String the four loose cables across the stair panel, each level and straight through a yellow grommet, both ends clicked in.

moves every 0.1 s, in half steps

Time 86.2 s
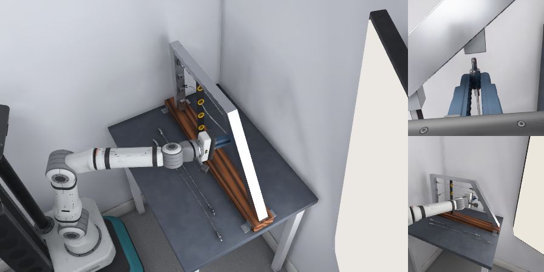C551 R523767465590513542489599493011e378766433

R504502493500506500500
R506504493
R504502493
R504502493
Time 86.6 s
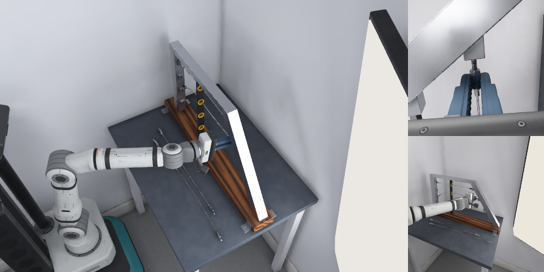C551 R524767464590513541489599493011e378766433

R504500493
R506500493
R506500493
hold
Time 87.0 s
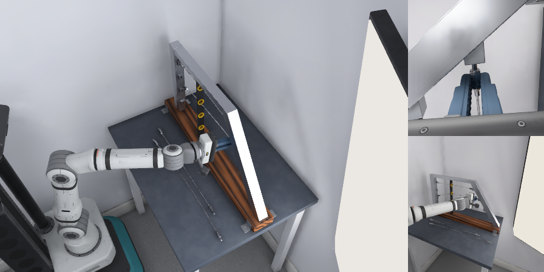C551 R524767463590513541488599493011e379766433

hold
hold
R506500493500502500500
R509500488
R512500482500502500500
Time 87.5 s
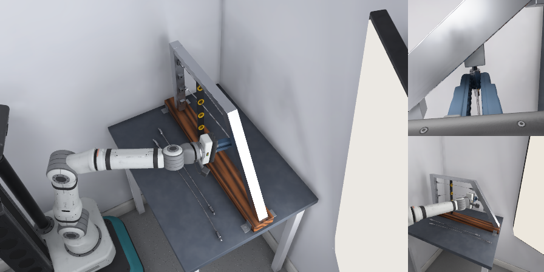C551 R525767462590514541488599493011e379766433

R513500480500504500500
R515500479
R515500479
hold
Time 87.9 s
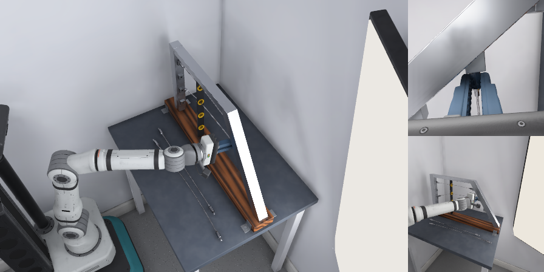C551 R525767461590514541488599493011e380766432

hold
R508500490500504498500
R505500497500502498500
R502500498
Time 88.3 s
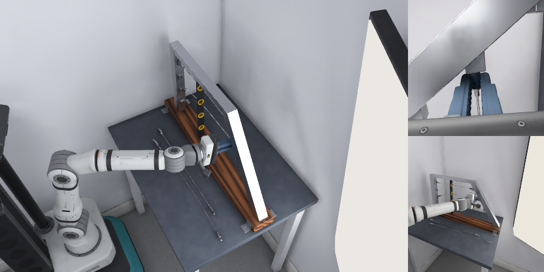C551 R525767461590513541488599493011e380766432

hold
hold
R502500500
R499500504
hold
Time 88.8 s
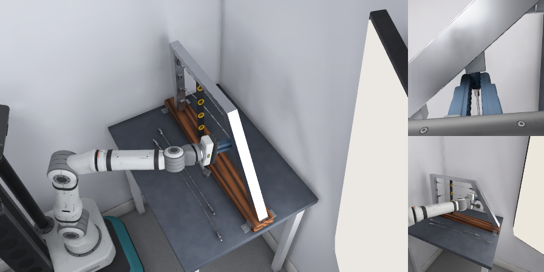C551 R525767461590513541489599494011e380766433

hold
R499500504500500500510
R499500504500500500507
hold
hold
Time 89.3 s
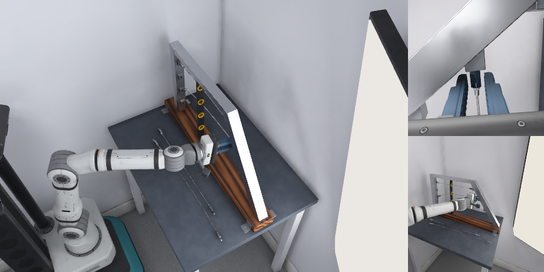C551 R525768461590513541489599494018e380766433

R489498495
R472496488
R451492489497498503512
R436496504492498508500
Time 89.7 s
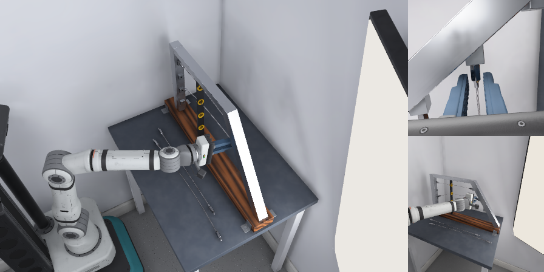C551 R520767460590514541488599493018e375766432

R429500534485496513500
R431506565479494520500
R439512585474494523500
R437512593475496521500
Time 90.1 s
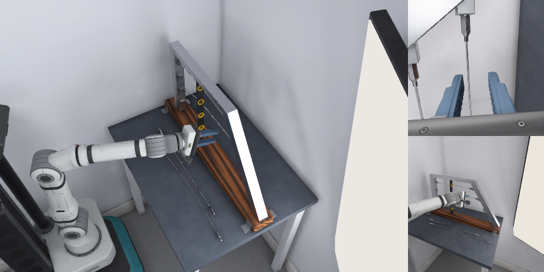C551 R506768471586530541477595480030e366765432

R436512595476496515500
R438512597480496508500
R439512599483498502500
R441514602484498499500
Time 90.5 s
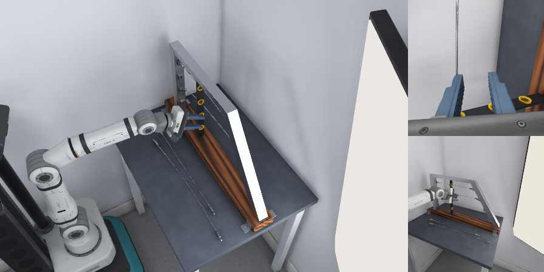C551 R494770491583541537471589466030e362765432

R441512600485498495500
R443512600487498493500
R443512600488498491500
R445512603488498491500
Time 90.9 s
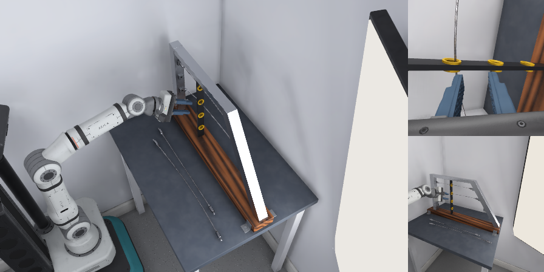C551 R482773511584541534475587457030e363765433

R445512601488500489500
R449510595490500490500
R453510582492498492500
R466508562493498494500
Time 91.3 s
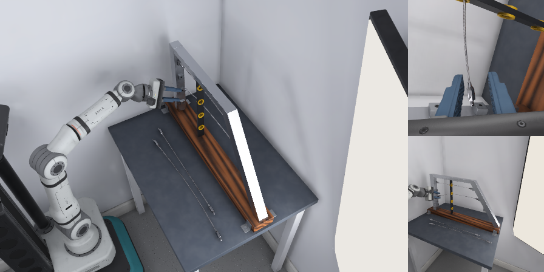C551 R472775530587538531481585450030e366765438

R479504540
R490500518498500498500
R497500503
hold
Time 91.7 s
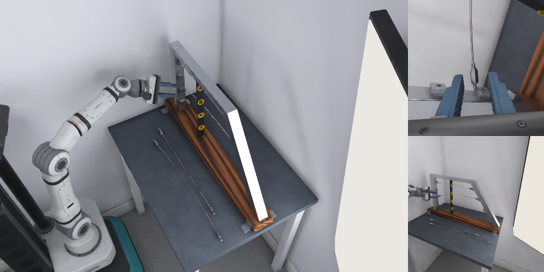C551 R469776536588537530482584449030e367765441

hold
R510506510500500500496
R520512521502500502500
R529516527
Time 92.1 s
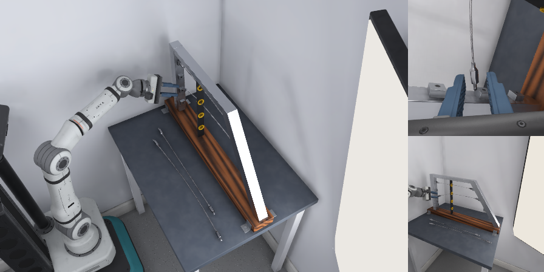C551 R471777538587538531482584449026e369766443

R530512523504500501500
R531514519
R528512514
R525510509
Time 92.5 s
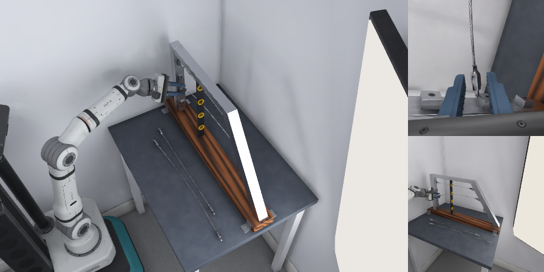C551 R477780542587537531481585450026e373767448

R521508507
R515506505
hold
hold
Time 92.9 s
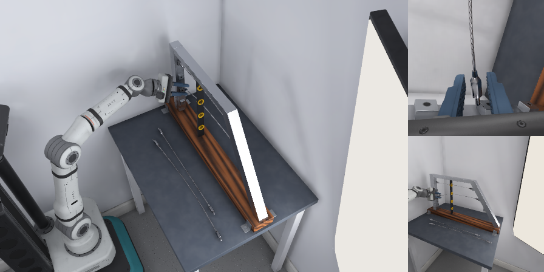C551 R480781543587537531482585450026e374767450

R498500500500502500474
hold
R500500500
hold
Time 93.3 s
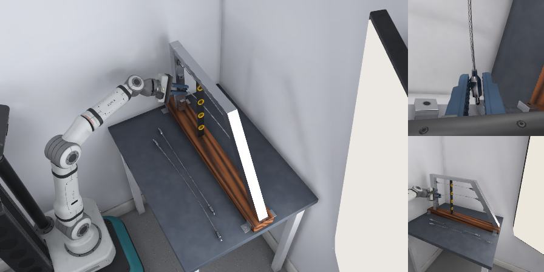C551 R480781543588537530481585450013e374767450

hold
hold
hold
hold
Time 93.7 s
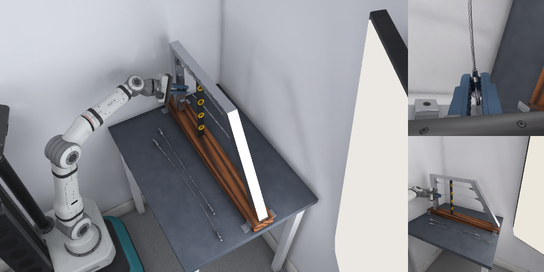C551 R480781543588537531481585450011e374767450

R504486491506498501500
R506472483513498505500
R507458477523498509500
R506456481528500512500
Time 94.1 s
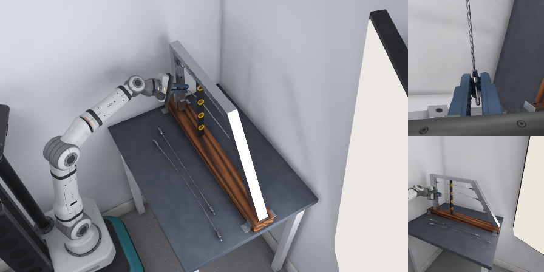C551 R481777541586538535479588457011e374767448

R506458483532500515500
R502462490532500515500
R502468492528500514500
R501474494522500511500
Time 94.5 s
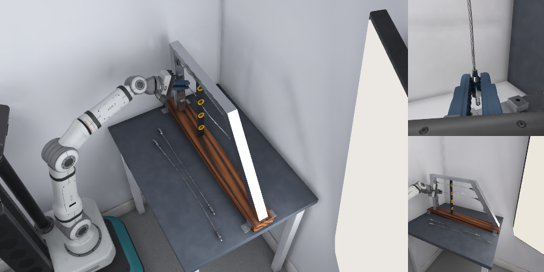C551 R481770539581538544470592476011e373766445

R501484494
R499492494504502501500
hold
hold
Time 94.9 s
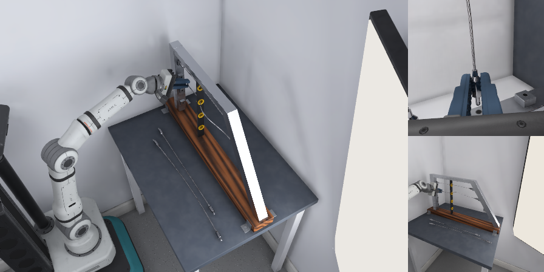C551 R481768539580538546467593481011e373766445

R501498496
hold
hold
hold
hold
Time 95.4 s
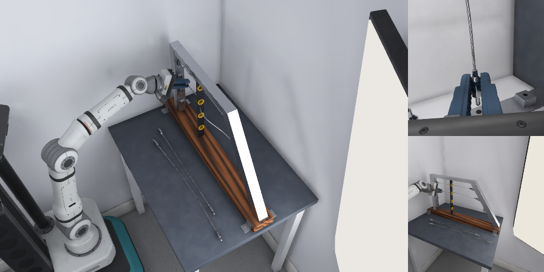C551 R481768539580538546467593481011e373766445

R498498498500504498500
R498498502498506498500
R495498503498504498500
R497500503
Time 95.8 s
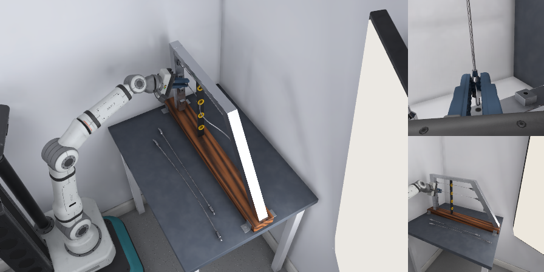C551 R480768540582537545468593482011e373766445

R495498503
R495498503
R495498503
R497498503
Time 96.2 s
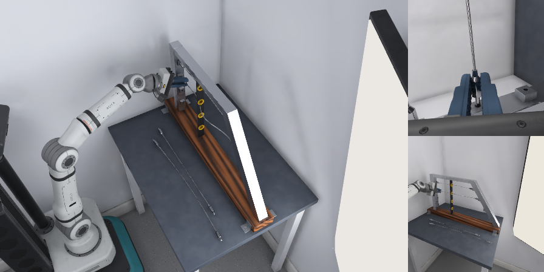C551 R480768541582537545468593482011e373766446

R497498505
R495498505
R495498505
R495498505
